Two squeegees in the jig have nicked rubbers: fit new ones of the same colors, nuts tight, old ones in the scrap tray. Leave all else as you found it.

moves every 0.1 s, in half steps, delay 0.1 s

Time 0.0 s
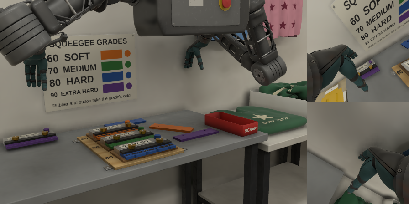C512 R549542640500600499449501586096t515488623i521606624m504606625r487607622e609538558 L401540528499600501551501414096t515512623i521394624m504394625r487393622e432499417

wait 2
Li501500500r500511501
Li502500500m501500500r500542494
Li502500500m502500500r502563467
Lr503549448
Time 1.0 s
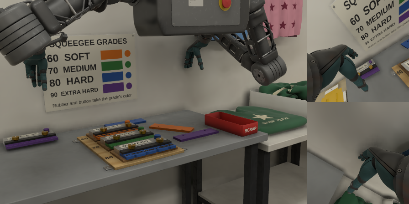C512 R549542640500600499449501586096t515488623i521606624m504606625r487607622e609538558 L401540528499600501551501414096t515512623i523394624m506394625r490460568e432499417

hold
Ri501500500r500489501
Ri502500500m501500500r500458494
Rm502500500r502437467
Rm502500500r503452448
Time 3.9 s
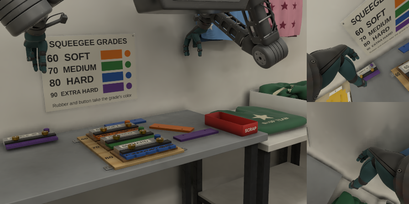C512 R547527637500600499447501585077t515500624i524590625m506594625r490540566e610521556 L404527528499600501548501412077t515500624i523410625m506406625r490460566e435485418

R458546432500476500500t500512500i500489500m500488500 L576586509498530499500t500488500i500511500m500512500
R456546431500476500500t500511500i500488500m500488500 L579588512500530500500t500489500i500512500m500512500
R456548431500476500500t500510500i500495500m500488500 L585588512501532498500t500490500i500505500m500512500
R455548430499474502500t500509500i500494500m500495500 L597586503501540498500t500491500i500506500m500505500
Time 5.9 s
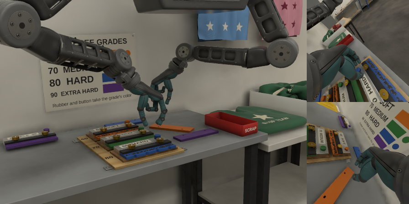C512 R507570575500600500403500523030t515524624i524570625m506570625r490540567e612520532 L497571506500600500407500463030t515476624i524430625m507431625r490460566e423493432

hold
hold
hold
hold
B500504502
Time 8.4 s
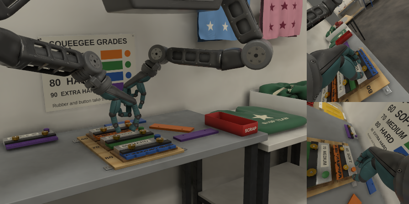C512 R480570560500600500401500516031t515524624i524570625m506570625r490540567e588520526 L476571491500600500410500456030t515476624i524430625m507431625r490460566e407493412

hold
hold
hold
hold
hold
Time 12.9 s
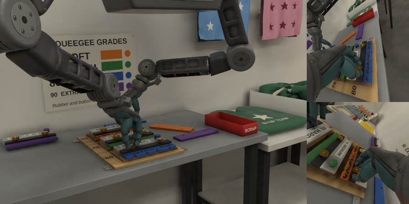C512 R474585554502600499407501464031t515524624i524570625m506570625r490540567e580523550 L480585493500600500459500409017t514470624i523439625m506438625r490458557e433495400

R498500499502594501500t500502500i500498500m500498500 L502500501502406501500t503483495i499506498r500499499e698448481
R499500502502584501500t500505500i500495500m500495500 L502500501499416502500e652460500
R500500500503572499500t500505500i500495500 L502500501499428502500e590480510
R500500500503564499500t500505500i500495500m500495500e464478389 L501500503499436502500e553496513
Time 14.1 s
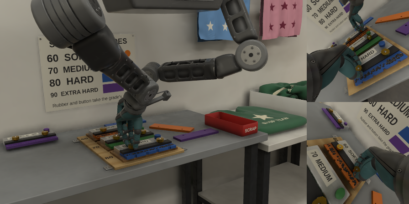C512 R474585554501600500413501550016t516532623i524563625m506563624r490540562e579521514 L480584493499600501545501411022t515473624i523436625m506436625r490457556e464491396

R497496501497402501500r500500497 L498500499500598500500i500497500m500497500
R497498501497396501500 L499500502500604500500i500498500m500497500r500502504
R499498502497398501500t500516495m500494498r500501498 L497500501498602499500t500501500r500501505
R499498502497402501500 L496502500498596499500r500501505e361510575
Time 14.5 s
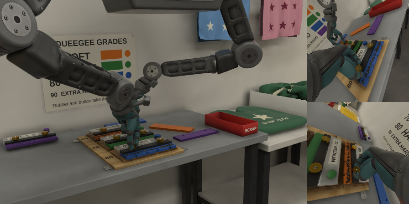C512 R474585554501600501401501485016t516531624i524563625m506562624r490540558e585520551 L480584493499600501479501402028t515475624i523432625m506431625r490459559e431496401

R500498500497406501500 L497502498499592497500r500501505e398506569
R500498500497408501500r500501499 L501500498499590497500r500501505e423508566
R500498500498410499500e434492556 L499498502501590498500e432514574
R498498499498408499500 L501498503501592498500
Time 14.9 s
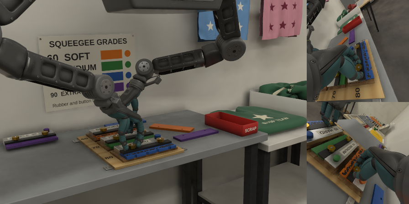C512 R474585554501600500430501429016t516532624i524563625m506563625r490542557e577515575 L480585492498600500425499434029t515475624i523431625m506430625r490460565e408498415

R499498497497402501500m500493497r500501499 L501500503499598497500i500499500
R498498499497396501500 L501500503498604499500t500496500i500504500m500505500e458530608
R498498499498388499500t500513496i498492497m500494497 L503498502498612499500
R499498497500384500500t500514496 L506498501498616499500t500496500i500499500m500505500
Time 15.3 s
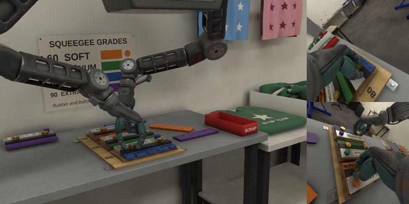C512 R474585554501600500490500400016t515532624i524563625m506562625r490543556e561514583 L479585493499600501400499495026t515473624i524433625m506433626r490460566e397502433

R498498499500398500500t501513496i499493498m500495498 L502498504498602499500t500496500i500497500m500499499
R500498500500424500500t500511497i499494498m500496499 L501498503498578499500
R500498500501458498500t500512496m500495498 L501500498498544499500t500501500i500501500m500501500
R500498500500484500500t500510497m500496498 L502500501498518499500t500497499i500503499m500505499r500500499
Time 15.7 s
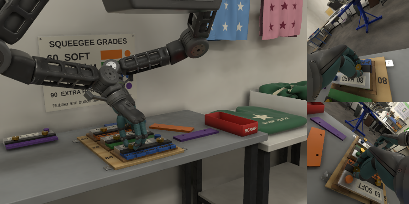C512 R474585554500600500551500414017t515531624i524563625m506563625r490543556e542511586 L480584493499600501417499556022t515469624i524431625m506433625r490460566e397508453

Lt501492498i500505499m500507499r500500497
R500498500500500500500 Lt501493498
Lr500500497
Lt500494498i500502500m500506498r500500497
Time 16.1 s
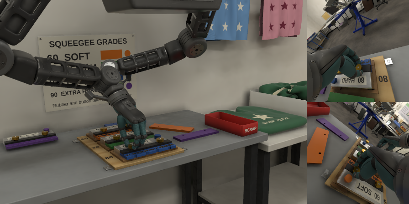C512 R474585554501600500554500416017t515531624i524563625m506563625r490543556e540511586 L480584493500600501419499559018t516468624i524435625m506435626r490460563e398509455

Lt500492498i499503500m500507498
Lt500490497i499504499m500508497r500500497
hold
Lt500489497r500499497
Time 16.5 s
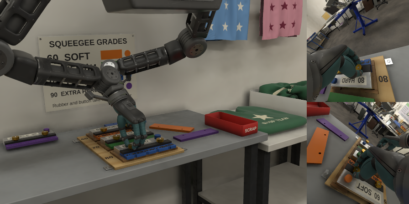C512 R474585554501600500554500416017t515531624i524563625m506563625r490543556e540511586 L480584493500600501419499558017t515468624i523436625m507436625r490460560e398509455

hold
Lr500499498
hold
R500498500500510500500t501506499i499497499m500497499 L500500500500490500500t500491498r500499499
R500498500500532500500t500501500i500499500m500499500 L500500500500468500500t500492498i500502500m499507498
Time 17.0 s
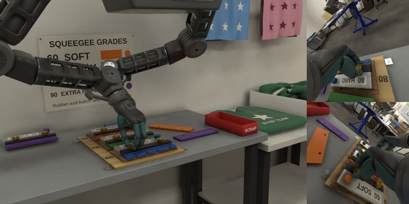C512 R474585554501600500554500416017t515531624i524563625m506563625r490543556e540511586 L480584493500600501419499558017t516468624i523436625m507436625r490458557e398509455

R500498500500562500500t500498500i500502500m500502500 L500500500500438500500r500499499
R500498500500592500500t500496500i500504500m500504500 L500500500500406500500t500493498m500506498
R500500500500612500500i500504500m500504500 L500500500500388500500m500505498
R503502499500616500500t500497500m500503500r500500501 L501500498502384501500
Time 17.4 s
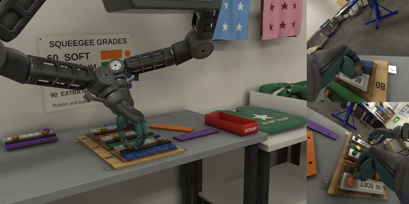C512 R474584554501600500519500402022t514529624i524566625m506565625r490543556e550513585 L480584493500600500403499523017t515468624i524436625m506437625r490457556e396506444

R503502499500610500500m500502500r500498505 L500500500502392501500t500491498i499503499
R502500501500598500500t501498500i500501500r500497506 L503500499501402498500t500490497i499504499m500506498
R500500500501588503500m500501500r500498506 L502500501501412498500t500491497i499503499
R500500500502584501500r500499505 L502500501502416501500m500505498e576486413
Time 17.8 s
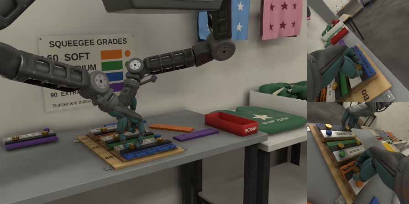C512 R474585554502600500446501416028t515526624i524568625m506568625r490541560e570514579 L480585493500600500413500451017t515468624i524436625m506437625r490457555e402499424

R503500499502586501500 L503500499501414503500t501490497e581488423
R500500500502588501500r500500502 L501500498499412502500e587490433
R501500498502592501500 L502500501500408500500e618490428
R498500496502598501500 L503498502502402501500m500506498e660484424
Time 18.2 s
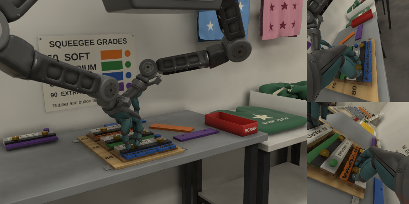C512 R474585554501600500408501460029t515525624i524569625m506569625r490540565e582516568 L480585492500600500455500411017t514468624i523436625m506437625r490457555e417496408

R498500496500602500500t500504500i500495500m500496500r500500501e513534319 L502498501501396503500
R500502500500608500500 L502500501499390502500e696474462
R503502499503612499500i500495500m500496500e460508280 L500500500499388502500e644496498
R503502499504596498500t500498500i500496500m500496500e453498334 L499500502499404502500e580520518
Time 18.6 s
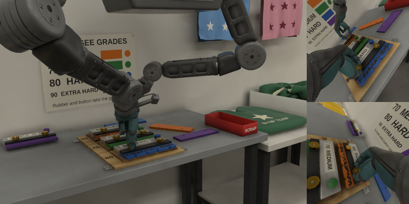C512 R474585554500600498404501528024t515527624i524565625m506566625r490540566e585522536 L480585492500600500523500403017t514468624i523436625m506437625r490457555e450492396

R500500500504568498500t500501500i500499500m501500500e463498417 L498498503501430503500t501493498m500505498e529532525
R499500502503518499500t500505499i499498499m500499499r500500499e500504516 L500500504499480502500t500498500i500501500m500502500e465532519
R498500499500468500500t501510498i499496499m500498499r500500497 L500500504500532500500t499501500i500499500m500499500e414522511
R498502503500424500500i499496499m500497499 L498500503500578500500t500503500i500497500m500497500
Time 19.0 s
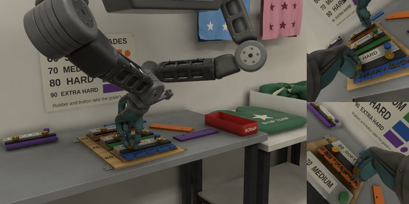C512 R474585554501600499428501570021t515527624i524563626m506564625r490540566e580522516 L480585492499600501566501425018t515469624i523436625m506437625r490457555e458497399

R497500501500398500500t500509498i499495499m500497499r500500497 L500500500500602500500t499503500i500496500m500495500e352498516
R497500501500386500500r500500497 L499500502500612500500i500498500
R499500502498384499500t500510497i499495498m500496499r500500497 L496500502500614500500t500502500m500497500r500501503
R501500503498394499500t500511497r500500497 L497500501499606497500t501502500i500499500r500501505
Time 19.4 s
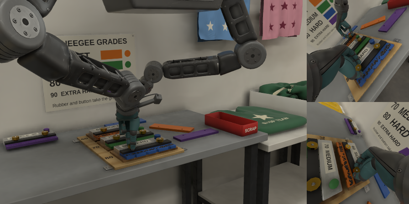C512 R474585553501600501401501514018t515529624i523562625m506563624r490540562e586520549 L480585493499600500508500400025t514472624i524432625m506432626r490457555e431497403

R501500503497404501500r500501497 L498500499499594497500t501502500r500501505
R501500503497412501500i500494499r500501497e447468596 L498500499499586497500t500502500r500501505
R501500503497414501500 L500500500501584498500r500501505e418500579
R500500500498414499500 L499500502500584500500t500501500r500501504e441504572
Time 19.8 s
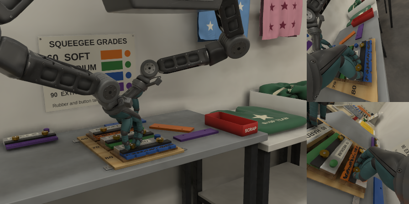C512 R474585554501600501414501449018t516530624i524563625m506563625r490541558e579512578 L480585493499600501444500417029t515475624i524431625m506430626r490459561e406497417

R500500500498414499500t499509498r500501499 L503500502498584499500e453510574
R500500500498410499500 L502498504499588497500
R500500500498406499500 L502498504499594497500r500500501
R498500499498398499500r500501499 L501500503498602499500t500496500i500504500m500506499
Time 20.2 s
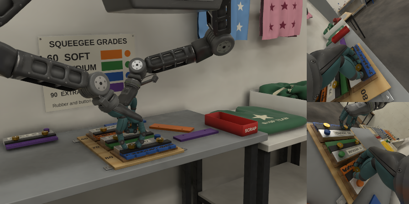C512 R474585554501600501456501410017t515530624i524562626m506563625r490542557e566509587 L480585493499600501408499461029t515475624i524431625m506430626r490460565e395499432

R498502499498388499500 L503500502498612499500e486528624
R498500499498388499500 L502498501498612499500m500505500
R500500500498408499500 L503498499498594499500t500497500i500499500m500504500
R500500500500446500500t500506499i499497499m500497499 L502500501498556499500t500497500m500499500
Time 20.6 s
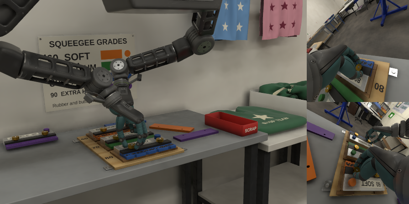C512 R474585554500600500528500404017t515530624i524562625m506563625r490543556e546508590 L480584493500600502405499532022t515472624i524434625m506436625r490460566e391503455

R501500498501498498500t500501500i500499500m500499500 L501500498498502499500t500497500
R499502497501548498500t500498500i500502500m500502500 L501500498497452501500t500499500i500501500m500503499
R499502497500588500500t500496500i500504500m500504500 L502500497499412502500t501495498i500504499m500506498r500500498
R501502498500608500500t500495500i500505500m500505500 L503500499500390500500t501490497i499506499m500507498r500500497
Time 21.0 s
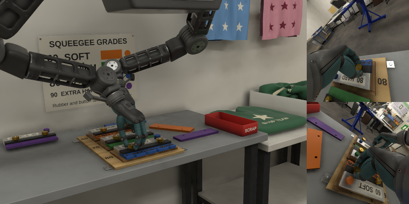C512 R474585554501600500537500407020t514529624i524562626m507564625r490543556e543508590 L480584493500600501409499542021t515470624i524433625m506435625r490460566e391504459

R503500499500612500500t500497500m500503500 L501498498501388498500r500500497
R500500500500606500500i500504500r500499501 L501498498501394498500r500500497
R500498500501596503500r500499505 L501498498503404499500t503491498r500500497
R500498500501586503500t501499500r500497506 L503498499503414499500t503490498i500504499r500500497
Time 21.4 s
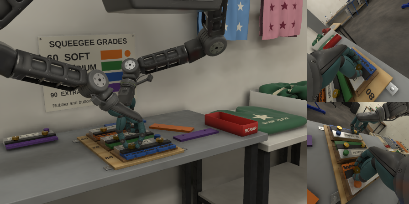C512 R474585554502600500473501404028t514525624i524567626m507569625r490543556e563510587 L480585493500600500402500478017t514469624i523435625m506438625r490460563e393499436

R501500498501580503500m500501500r500498506 L501498498500418500500m500504499r500500497e562492409
R501500498500580500500r500499505 L503498499500418500500e563496423
R501500498500582500500 L504498500502416501500i499505499m500505499r500499497
R499500497500586500500r500500502 L504498500502414501500e602498419
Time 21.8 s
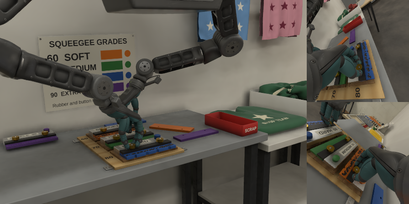C512 R474585554501600500419501441030t515524624i524570626m507569625r490540563e577511580 L479585493500600500437500423016t514468624i524436625m506438625r490459559e404497418

R500500496502594501500 L504498500500404500500
R498500496502604501500t500502500i499497500m500498500r500500501 L504498500502394501500r500499499e658492424
R499500497502614501500t500505500i499494500m500495500 L504498500502384501500
R502500501501620498500i500494500 L503500499501380503500e671500468
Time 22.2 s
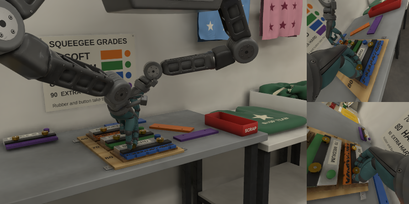C512 R474585554501600499400501501030t515525624i524569626m507569625r490540566e586518559 L479585493500600500496500400016t513469624i524437625m506439625r490458556e428496403

R504502500501606498500t500499500i500494500m500495500 L502500501499394502500e634508494
R503500502503584499500t500501500i500499500m500499500 L502498504501416503500t505490497i499504499r500499500e592514511
R503500502503550499500t500505499i500497499m500498499r500500499 L502498504502448501500
R503502499501524498500t501510498i499496498m499496498r500500497
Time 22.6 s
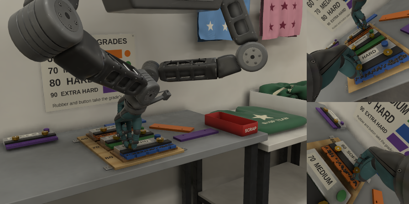C512 R474584554500600499425501566022t515527624i524563626m507564625r490540566e581522523 L479585492500600500562500421016t514469624i524436625m506439625r490457556e455497400

Rt501510497i499495498 L502498504500494500500
R500500500501500498500t501508498i499494498m500496499r500500497
Rt501506499i499495499m500498500r500500497
Rr500500497
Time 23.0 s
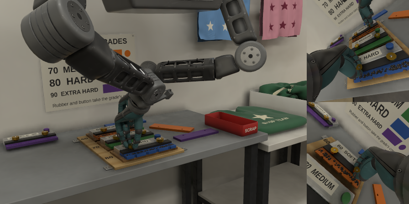C512 R474585553500600499433501574018t515530624i524563625m506563624r490540563e579522518 L479585492499600500570501428016t515469624i523436625m506439625r490457556e458498400

Rr500500497
Rr500501497
R501502503
hold
